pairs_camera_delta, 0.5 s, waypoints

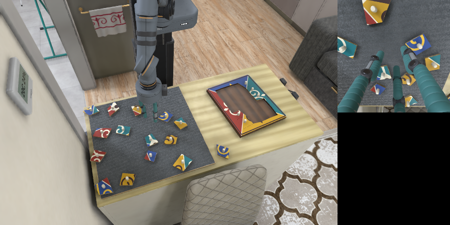R -76 11 1037, 1 59 81, 47 -71 52, 44. Base. Camera 921, 0 -59 -81

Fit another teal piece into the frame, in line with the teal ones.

position x=-132 y=+43 z=-8 rotation rx=+0.0 ry=-0.7 rz=-0.1
